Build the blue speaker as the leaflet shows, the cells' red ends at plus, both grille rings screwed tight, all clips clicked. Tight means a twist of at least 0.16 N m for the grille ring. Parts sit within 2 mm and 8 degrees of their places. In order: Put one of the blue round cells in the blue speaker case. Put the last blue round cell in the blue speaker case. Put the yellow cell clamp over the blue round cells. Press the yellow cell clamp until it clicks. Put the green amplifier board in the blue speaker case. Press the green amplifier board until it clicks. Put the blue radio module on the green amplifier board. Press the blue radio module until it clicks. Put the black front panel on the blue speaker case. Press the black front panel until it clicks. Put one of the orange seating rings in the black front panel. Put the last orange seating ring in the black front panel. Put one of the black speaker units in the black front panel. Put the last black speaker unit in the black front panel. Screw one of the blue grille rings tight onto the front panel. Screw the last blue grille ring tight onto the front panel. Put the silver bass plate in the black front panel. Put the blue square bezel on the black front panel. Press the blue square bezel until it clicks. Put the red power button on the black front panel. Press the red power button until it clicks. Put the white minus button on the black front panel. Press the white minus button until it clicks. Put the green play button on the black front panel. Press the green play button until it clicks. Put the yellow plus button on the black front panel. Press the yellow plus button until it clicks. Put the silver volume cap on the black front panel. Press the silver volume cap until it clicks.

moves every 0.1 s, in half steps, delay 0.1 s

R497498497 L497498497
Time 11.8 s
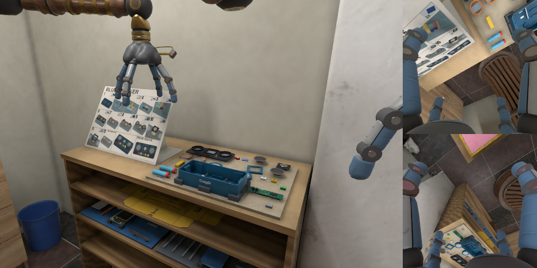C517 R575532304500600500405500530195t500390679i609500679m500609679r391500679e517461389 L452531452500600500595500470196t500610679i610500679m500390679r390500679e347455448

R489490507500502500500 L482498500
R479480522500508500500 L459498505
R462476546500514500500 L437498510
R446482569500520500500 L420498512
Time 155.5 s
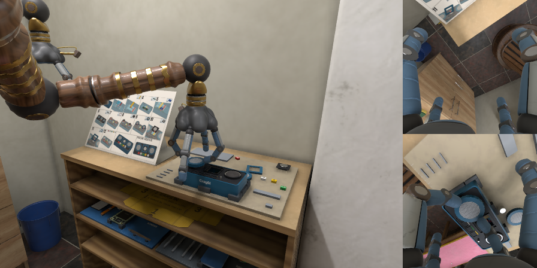C517 R497579420500600500595500468049t500465666i615500677m501534666r384500677e400523388 L359531468500600500595500470196t500610679i610500679m500390679r390500679e265452425

R503500497500568500500
R501500498500584500500
R501500498500592500500
R503500497500596500500e493462515
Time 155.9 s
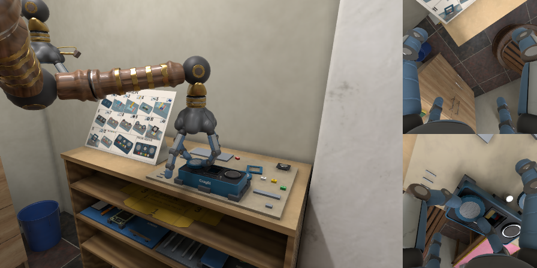C517 R497579420500600500563500422049t500465666i615500677m500534666r384500677e398514392 L359531468500600500595500470196t500610679i610500679m500390679r390500679e265452425

R503500497500594497500
R501500498501592493500
R500500497500590490500
R500500497498586490500
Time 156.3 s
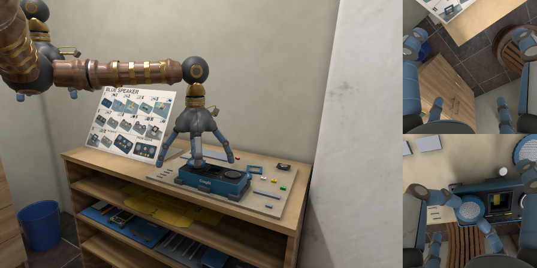C517 R497579420503600500495500400049t500465666i615500677m500534666r384500677e394506393 L359531468500600500595500470196t500610679i610500679m500390679r390500679e265452425

R501500498496586492500e493482502
R501500498497588495500
R503500497498592499500
R504500495505596504500
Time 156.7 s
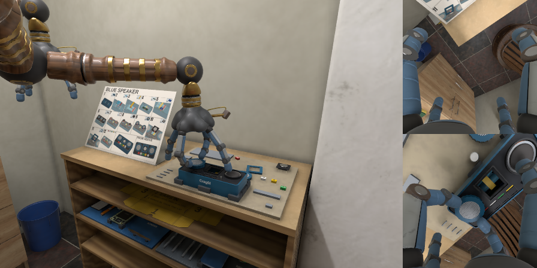C517 R497579421507600494433500426049t500465666i615500677m500534666r384500677e394500395 L359531468500600500595500470196t500610679i610500679m500390679r390500679e265452425

R504500495511600506500e521464522
R504500495512600505500
R504500493509600502500
R502500494504598501500e510472510
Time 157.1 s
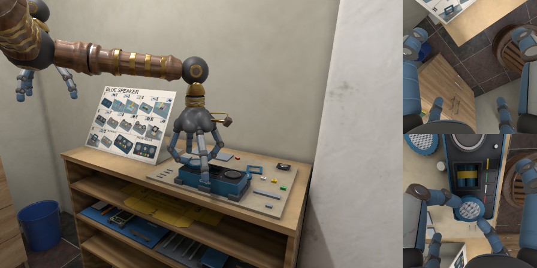C517 R497579421500600499400500494049t500466666i615500677m500534666r384500677e397491399 L359531468500600500595500470196t500610679i610500679m500390679r390500679e265452425

R503500497502594501500
R503500497500592500500
R503500497500592500500
R501500496500592500500e508480506
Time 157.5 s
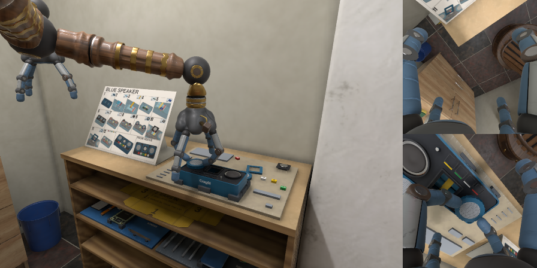C517 R497579421500600500422500563049t500466666i615500677m500535666r384500677e398484401 L359531468500600500595500470196t500610679i610500679m500390679r390500679e265452425

R501500496500592500500
R501500496503590497500t500506497m499487493
R501500496501586493500e488492495
R500500497500584490500e487488494
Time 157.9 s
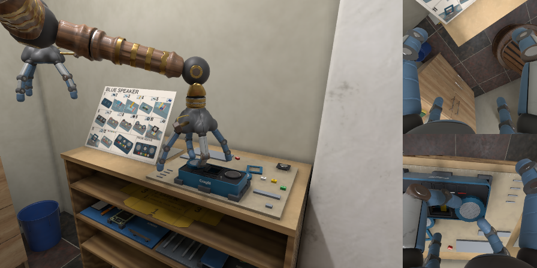C517 R497579420502600500482500598049t500466666i615500677m500535666r384500677e397480401 L359531468500600500595500470196t500610679i610500679m500390679r390500679e265452425

R500500497499582489500
R500500497498578490500e496478499
R500500497498578493500e505474504
R501500498498580496500 Le502512504
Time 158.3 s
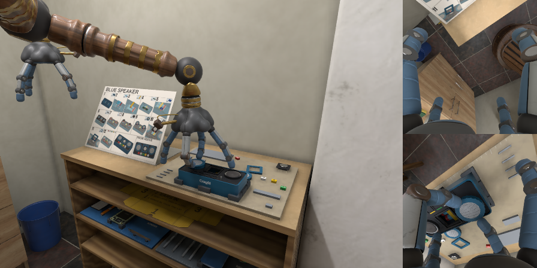C517 R497579421508600495544501590049t500466666i615500677m500535666r384500677e396475401 L359531468500600500595500470196t500610679i610500679m500390679r390500679e265452425

R501500498498572496500
R503500497498558499500
R503500497500538500500
hold
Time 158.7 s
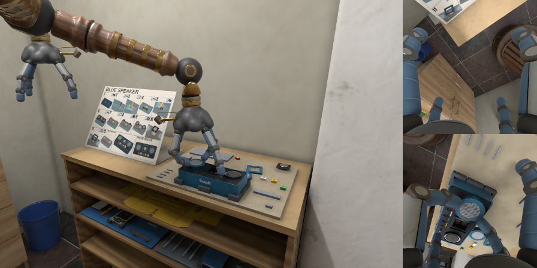C517 R497579421507599490582500557049t500466666i615500677m500535666r384500677e399473402 L359531468500600500595500470196t500610679i610500679m500390679r390500679e264453425

hold
hold
R501496496500500500500t500503498m499493496
R501490496502498501500t500499500m500499500
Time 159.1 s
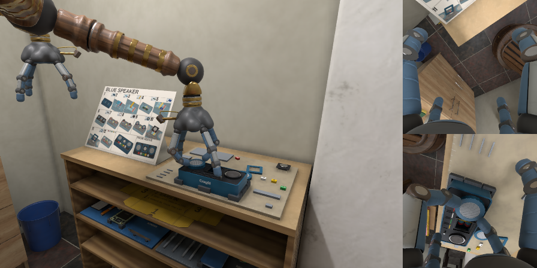C517 R497579421506599490584500555049t500466666i615500677m500535666r384500677e399473402 L359531468500600500595500470196t500610679i610500679m500390679r390500679e264453425

R502488494512478507500t500499501m500501501
R502488494520454514500t500499502m500502503
R504492495513430513500t500498503i513500494r487500494
R503498497503414505500i517500491m500503502r483500491
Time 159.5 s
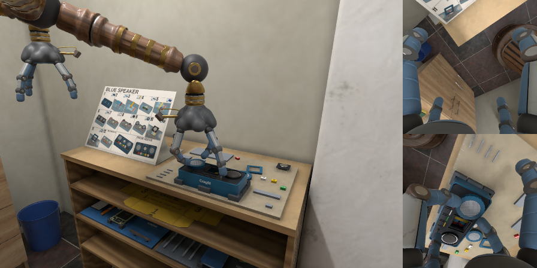C517 R497577420500600500561500579052t500464668i618500676m500536669r382500676e402469404 L359531468500600500595500470196t500610679i610500679m500390679r390500679e264453425

R501500498500408500500t500499500i521500488r483500490
R501498498501408498500i518500488r486500490
R501498498500410500500i513500491r487500490
R500500497500410500500t500499501i508500493r489500491e493526496
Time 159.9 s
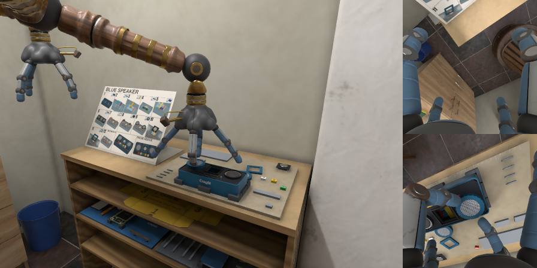C517 R497577420500600500494500600055t500463668i642500661m500538669r362500664e401472404 L359531468500600500595500470196t500610679i610500679m500390679r390500679e264453425

R500500497500408500500t500498501
R503500497500410500500i503500497r496500497
R503500497500410500500i505500496
R501500496500410500500
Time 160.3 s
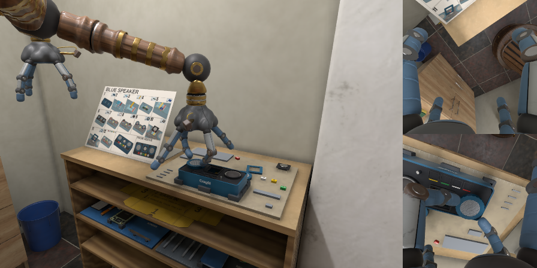C517 R497577420500600500430500571057t500462669i643500661m500538669r354500657e400476403 L359531468500600500595500470196t500610679i610500679m500390679r390500679e264453425

R501498498501410498500
R501498498501410498500i501500499e492528494
R500500497500410500500
R501500496500408500500
